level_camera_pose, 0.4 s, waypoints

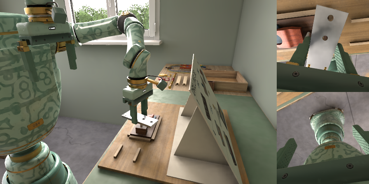R -227 117 448, 0 100 0, -47 0 -88, 110. L -7 321 535, 1 100 -1, -61 0 -79, 47. Base. Camera 417, -1 39 92, 100 3 0
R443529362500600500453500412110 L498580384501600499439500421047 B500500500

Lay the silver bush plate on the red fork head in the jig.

L504580396501600500413501451038
